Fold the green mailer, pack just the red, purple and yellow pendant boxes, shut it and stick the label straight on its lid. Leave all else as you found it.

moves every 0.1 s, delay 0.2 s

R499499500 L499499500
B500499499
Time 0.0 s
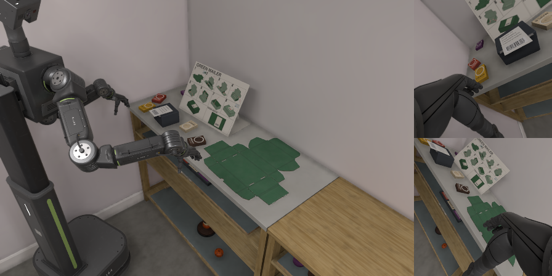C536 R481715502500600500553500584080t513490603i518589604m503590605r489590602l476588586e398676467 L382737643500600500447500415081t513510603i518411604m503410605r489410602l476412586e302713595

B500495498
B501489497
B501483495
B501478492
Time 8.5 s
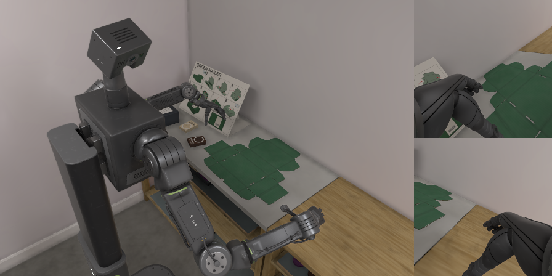C536 R588729450489591540578483561080t513490603i518589604m503590605r489590602l476588586e507699388 L511716584521594473409509459081t513510603i518411604m503410605r489410602l476412586e411692562

R476478582496489501500e534486539
R479480565495491499500e529485533
R483483549496493498500e523485527
R487487535496495498500e517488520
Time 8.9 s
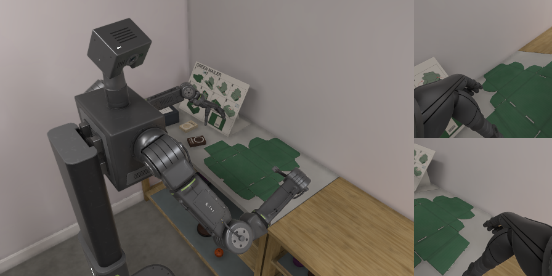C536 R580721488478591534567489573080t513490603i518589604m503590605r489590602l476588586e521696404 L511716584521594473409509459081t513510603i518411604m503410605r489410602l476412586e411692562

R491491521e511491514
R494495510499498499500
hold
hold
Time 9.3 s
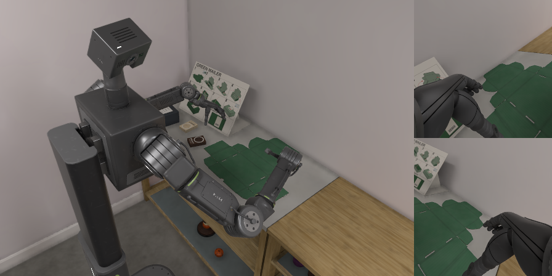C536 R575717502478593528562491578080t513490603i518589604m503590605r489590602l476588586e528692411 L511716584521594473409509459081t513510603i518411604m503410605r489410602l476412586e411692562

R499499499500500500500
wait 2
R499503500e501503502 L499503499e502503501
R499510500e501511502 L499510499e502510501
R499519499e500519502 L499519499e502519500
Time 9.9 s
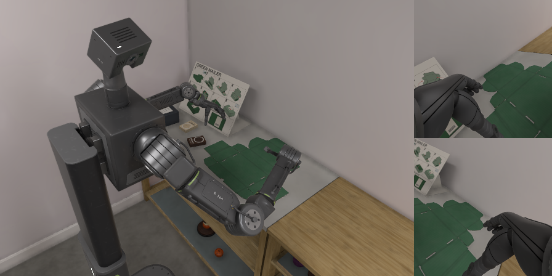C536 R575716503478594527561491579080t513490603i518589604m503590605r489590602l476588586e528691412 L511716584521594472409509459081t513510603i518411604m503410605r489410602l476412586e411692562

R499526499e499524502 L499525500e502524499
R499528499e499525502 L499528500e502525499
R499525500e500524502 L499525500e502524500
R499518500e502522501 L499518499e502522502
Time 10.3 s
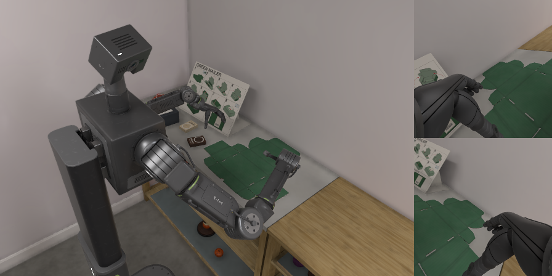C536 R574722503478594527561491579080t513490603i518589604m503590605r489590602l476588586e528697412 L511722584521594472409509459081t513510603i518411604m503410605r489410602l476412586e411697562

Re502514501
L499502499
hold
hold
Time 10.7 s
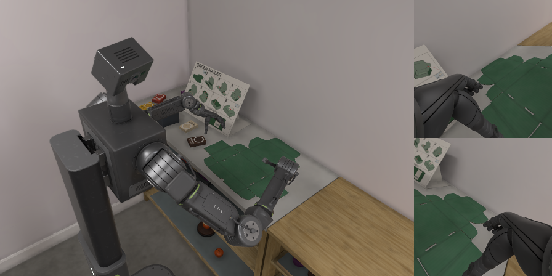C536 R574730503478594527561491579080t513490603i518589604m503590605r489590602l476588586e528705412 L511730584521594472409509459081t513510603i518411604m503410605r489410602l476412586e411705562

hold
hold
R503513503496501500500 L503509504500500503500
R508527508491503501500 L508519509501500506500
R513543513486504501500 L514533515502500510500
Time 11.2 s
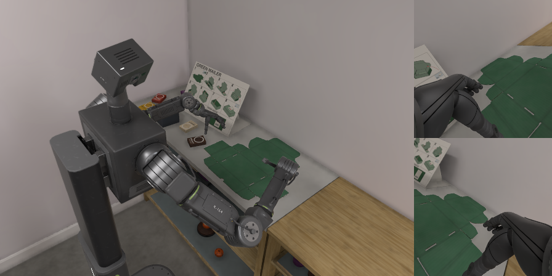C536 R575730503478594527561491579080t513490603i518589604m503590605r489590602l476588586e529705412 L511729584521594472409509459081t513510603i518411604m503410605r489410602l476412586e411705562

R516550516483505501500 L518541519503501513500
R513546513485504500500 L519544520503500514500
R508536508490503499500 L516540518503500512500
R503526503495502499500 L510531511503500508500
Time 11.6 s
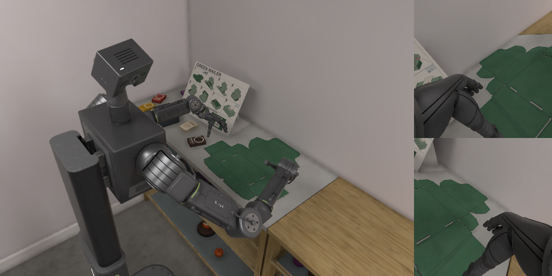C536 R579743507477596515564504577080t513490603i518589604m503590605r489590602l476588586e530704422 L515740589511596474409499460081t513510603i518411604m503410605r489410602l476412586e420704562

R500519500 L504522504502500504500
R498514499 L500516500
R498511499 L498514499
L499512499
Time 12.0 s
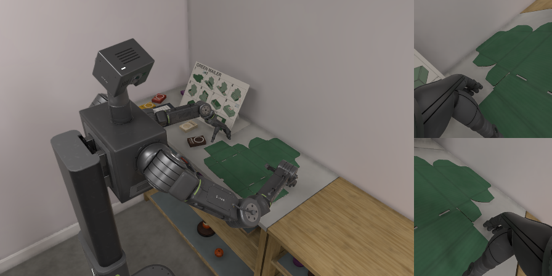C536 R581754509477597506566511574080t513490603i518589604m503590605r489590602l476588586e529704430 L519752594500597476409490460081t513510603i518411604m503410605r489410602l476412586e432701560

L499510499
hold
hold
L499503500500500501500
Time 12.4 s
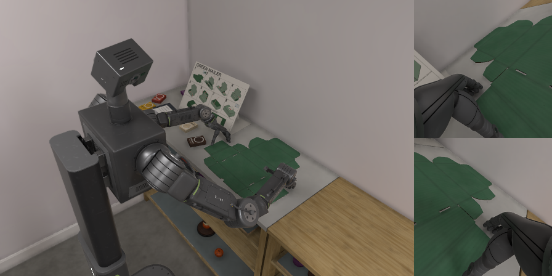C536 R581757509478597507567510574080t513490603i518589604m503589605r489590602l476588586e528705430 L519757594500597476409490460081t513510603i518411604m503411605r489410602l476412586e434702559

hold
hold
R495501497 L495501496
R491500494 L491500493m499499501
R489500492 L488500491
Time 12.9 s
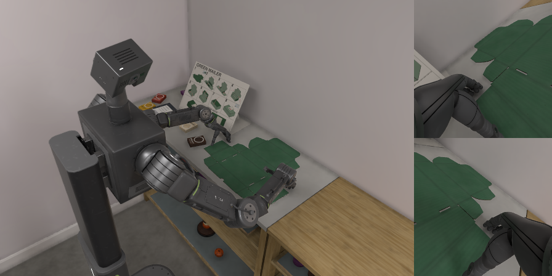C536 R581757508479597507567509574080t513490603i518589604m504589605r489590602l476588586e528705430 L519757594500597477409491460081t513510603i518411604m504411605r489410602l476412586e434702559

R488500491m500498501 L487500490
R485500488m500497502 L483500487m499504501
R481500485499499501500m499496502 L478501483499499501500m499505501
R477500481 L473501479
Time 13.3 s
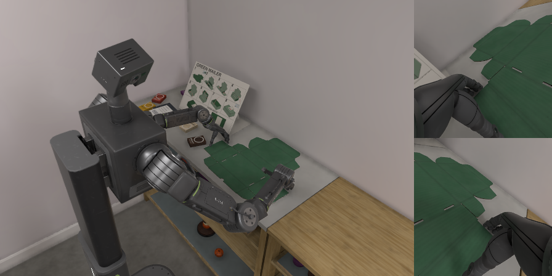C536 R578757507478597507567510574080t513490603i518589604m504592605r489590602l476588586e527707426 L516757592500597477409491459081t513510603i518411604m503407605r489410602l476412586e429704559

R474501479500498501500m499494501 L470501477499499501500m500506501
R472501477m500494501 L469501476499499501500m500506501
R471501477 L469501476m500506501
R471501477499499501500m500495501 L469501475499499501500m500505501
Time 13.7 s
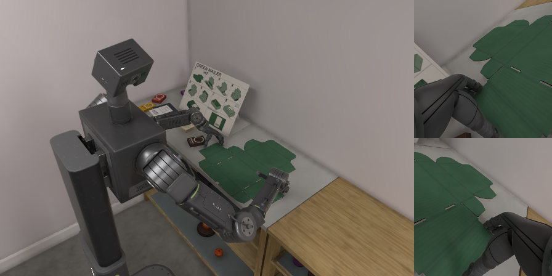C536 R571756501479597506566510575080t513490603i518589604m503592605r489590602l476588586e525709417 L508757585500597477410491458081t513510603i518411604m503408605r489410602l476412586e417708558

R472501477 L469501475499499501500m500505501
R474501479499499501500 L471501477499499501500
R477501481m500496500 L474501479
R482501486499499501500 L479501484
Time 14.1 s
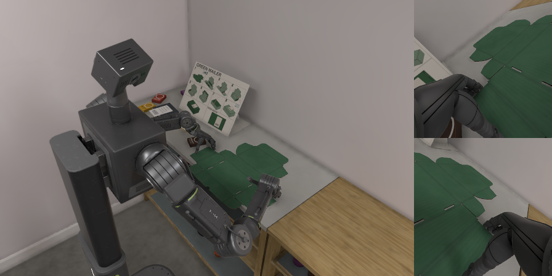C536 R562756493479597507565509575080t513490603i518589604m503590606r489590602l476588586e521711406 L498757577501597477410491457081t513510603i518411604m503410605r489410602l476412586e404711556

R488500490 L486500488
R494496496 L493497494m500503501
R500491500500500502500 L498492498
R504487502503500505500m500501500 L501482498m500501501
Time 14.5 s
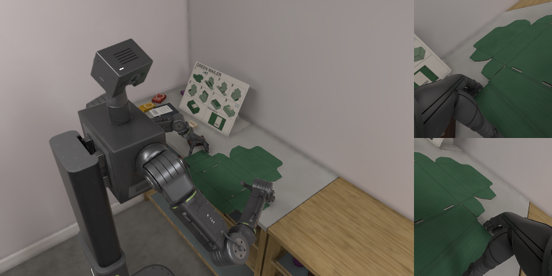C536 R555757488479598506564509576080t513490603i518589604m503588605r489590602l476588586e518711399 L490756571501597477410491457081t513510603i518411604m503411605r489410602l476412586e396711555

R506486503505501509500m500503500 L502475494500502500500m500497500
R506487503508503514500 L507477482502508499500m500497499
R506488503509504517500 L513485471504513498500
R507489503511504518500 L518493462505518497500m500499499
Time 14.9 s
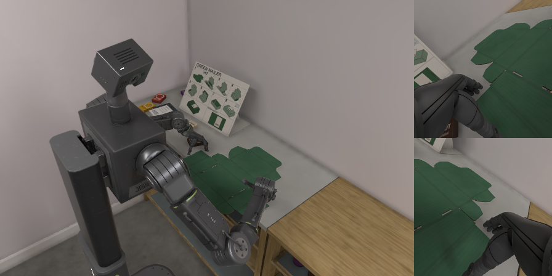C536 R556753489473596508564511576080t513489603i518589604m503588606r489590602l476588586e519710400 L490752570500597477410490457081t513511603i518411604m503413606r489410602l476412586e395710556

R507489503511504518500 L520498458505520497500
R507489503511504518500 L521499457505520497500
R506489503511504518500 L520500457505520497500
R506489503511504518500 L520500457505520496500
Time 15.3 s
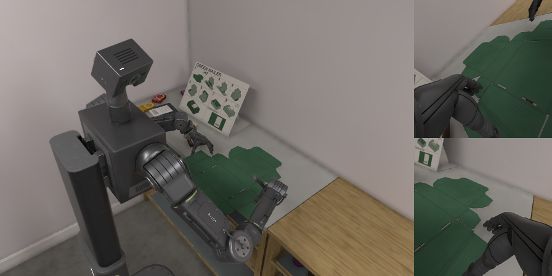C536 R558749490454586521565516575080t513489603i518589604m503589606r489590602l476588586e521709401 L496748558499598482403494475081t513511603i518411604m503411605r489410602l476412586e399711556

R506490504511505517500 L520500457505521496500
R506490504510504517500 L520500457505521496500
R506490504510504518500 L520500457505520497500
R506490503511504518500 L520501457505520497500
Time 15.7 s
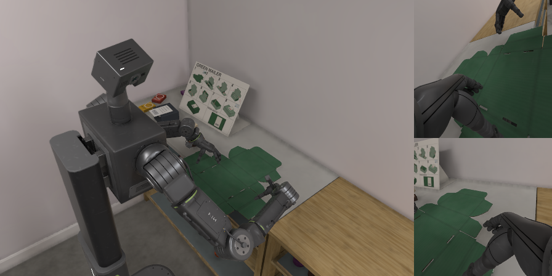C536 R560745492438570535564520574080t513489603i518589604m503589606r489590602l476588586e521710405 L504748543499599489400499500081t513511603i518411604m503411605r489410602l476412586e407713554

R505491504511504518500 L520500459504520497500
R504491503509504516500 L517500464504518497500
R503493503508503514500e504498508 L513500471503514497500
R501494502505502509500 L507500482502508498500
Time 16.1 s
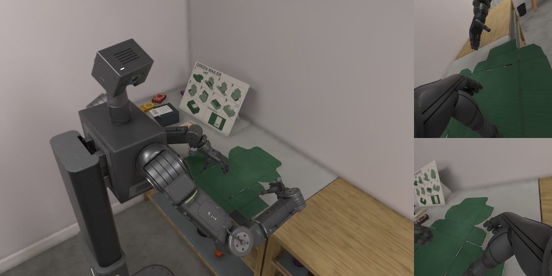C536 R562741494426549546563525574080t513489603i518589604m503589606r489590602l476588586e522711409 L511749528501600496403502525081t513511603i518411604m503411605r489410602l476412586e416715551

R500497501
hold
L499499500
hold
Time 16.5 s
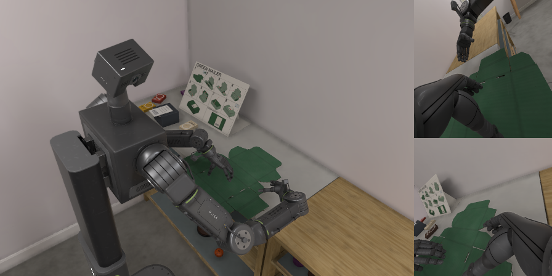C536 R563738495422536551561528574080t513489603i518589604m503589606r489590602l476588586e523710411 L515749520503600499407503537081t513511603i518411604m503411605r489410602l476412586e421715549

hold
hold
R498499500
R497499500
L499500500
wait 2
